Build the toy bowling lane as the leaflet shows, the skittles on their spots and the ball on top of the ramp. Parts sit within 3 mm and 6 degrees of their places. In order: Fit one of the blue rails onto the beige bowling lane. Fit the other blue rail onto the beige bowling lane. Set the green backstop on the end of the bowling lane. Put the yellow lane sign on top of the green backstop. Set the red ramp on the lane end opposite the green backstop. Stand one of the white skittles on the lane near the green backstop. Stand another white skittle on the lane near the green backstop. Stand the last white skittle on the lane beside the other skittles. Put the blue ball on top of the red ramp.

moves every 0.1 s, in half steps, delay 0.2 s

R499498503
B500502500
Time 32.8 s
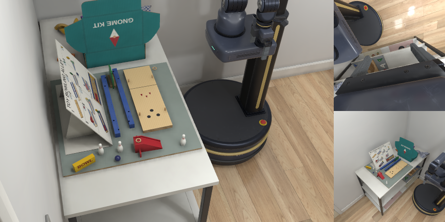C547 R603787613500600500527500404110e589696690

B501508500
R500500500 B503517500
B504527500
B505535500
R499500498 B506542500
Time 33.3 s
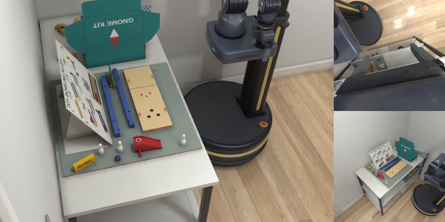C547 R603787609500600500527500404110e589696687

B507548500
B508554500
B508559500
B509563500
B509567500
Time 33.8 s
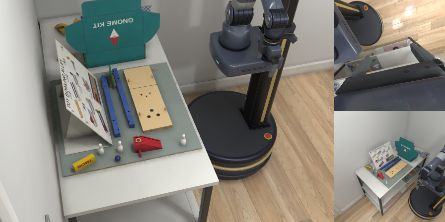C547 R607787583500600500527500404110e592696663

B510569500
B510569500
B510569500
B510568500
B509565500
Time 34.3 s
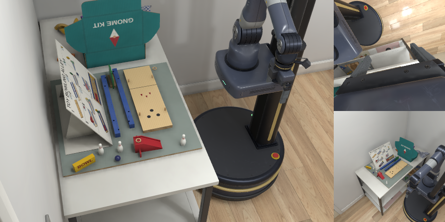C547 R611787550500600500527500404110e597696627

B509563501
B508558501
B508553500
B507546499
B505539500
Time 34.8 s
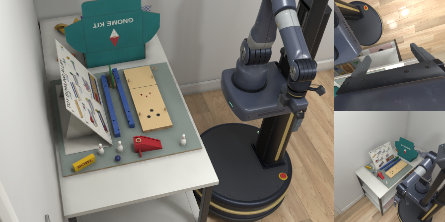C547 R616787512500600500527500404110e602696592

B504532500
B503524500
B502515500
hold
hold
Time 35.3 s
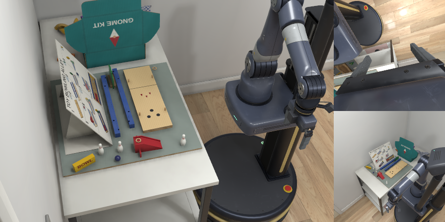C547 R619787495500600501527500404110e604696572

hold
hold
hold
hold
hold
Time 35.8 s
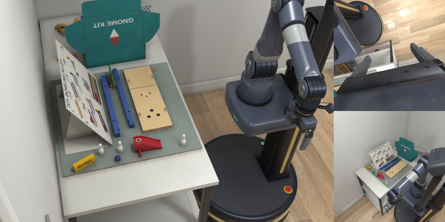C547 R619787494500600500527500404110e605696571

R480498513500496500500
R459498525500490500500
R432498538500482500500
R414500548500478500500
R407500554500476500500
R406500557500476500500
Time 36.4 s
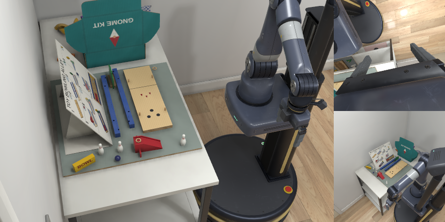C547 R611787498500600500534500406110e603695576

R405502555501476502500
R405502555501476502500
R405502555501474502500
R405502555501474502500
R404502554501476502500
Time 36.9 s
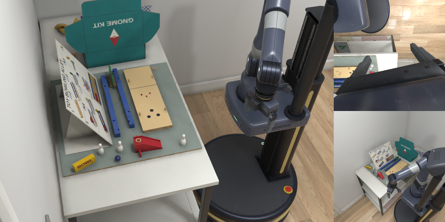C547 R585787512501600500554500416110e601694588

R404502554501476502500
R404500554500476500500
R405500555500476500500
R405500555501476502500
R402500555502474503500
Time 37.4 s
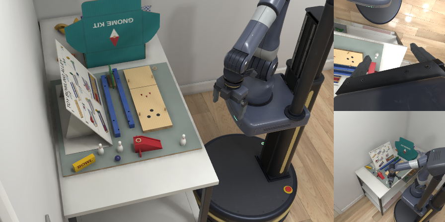C547 R560788526501600500572499431110e602694590

R404500554501474502500
R404500554501476502500
R403500556501476502500
R404498554501476502500
R402498555501476502500
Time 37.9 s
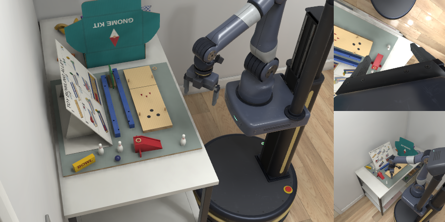C547 R537788539501600500585499447110e596694585

R404498554501476502500
R405498555501476502500
R405500555502476499500
R405502555502476499500
R404504554501474502500
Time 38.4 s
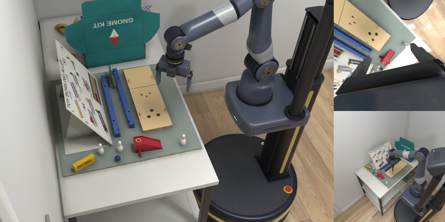C547 R508787555500600500595500470110e582696582

R405506555499474503500
R407510554501476502500
R408518553501476502500
R411528550501476502500
R418542546500476500500
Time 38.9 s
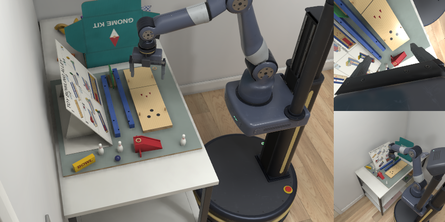C547 R483789569501600500600499493110e561703583

R427554541500478500500
R450554530501486502500
R475546516501492502500
R493526504
hold
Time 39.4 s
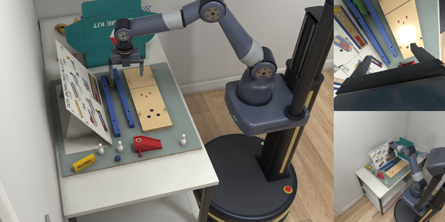C547 R462801580501600500599499513110e542716586

hold
R503498501
hold
hold
hold
R504496503
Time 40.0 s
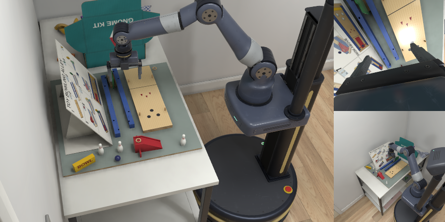C547 R461804581500600501599500514110e540717586

hold
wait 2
R498502501498500501460
R494506501498498501460
R489512501500498500460
R486518499500498500460
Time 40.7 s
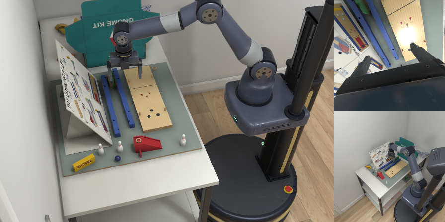C547 R461804581500600500599500514107e540717586

R481522499500496500460
R477524499500496500460
R475530500500494500466
R475532500501494502500
R473532501501494502500
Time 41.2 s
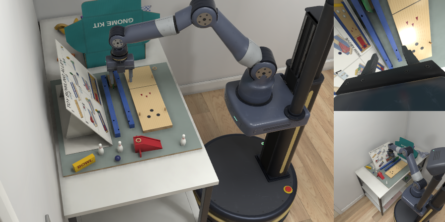C547 R456810581500600500599500517062e535722586

R475532500
R475534500498496501500
R475534500498494501500
R478534501500494500500
R481536499500496500500
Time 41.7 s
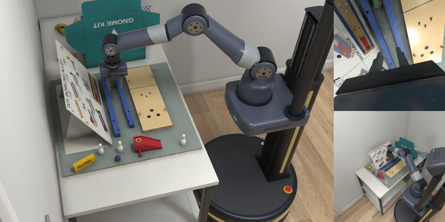C547 R448819580500600500598500522037e528731586

R484536500
R487534501501496502500
R491528500
R496524500
R498518501
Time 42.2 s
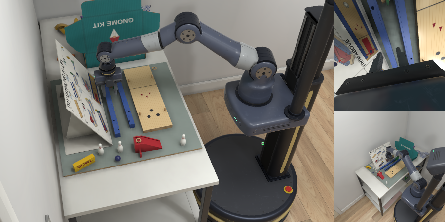C547 R443828580500600500597500525037e522740586

R500512500
R501504502498500501500
R503500501
hold
hold
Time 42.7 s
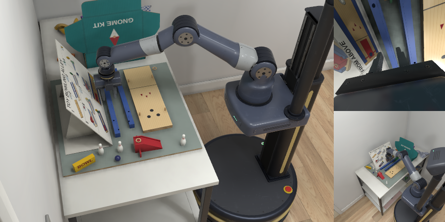C547 R442834580500600500596500526037e521743586

R501514497
R502530495499500498500
R503538496
R502536499
R503524501
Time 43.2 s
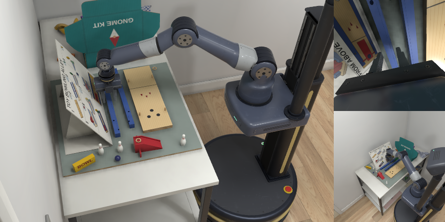C547 R442838580500600499596500526037e520745585

R502510499
R502502499
hold
R501498502
R501498502500500500462
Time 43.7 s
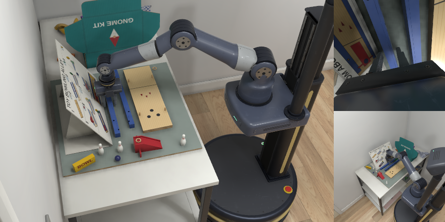C547 R442843579500600499596500526037e518748585

hold
hold
hold
hold
hold
R503486501
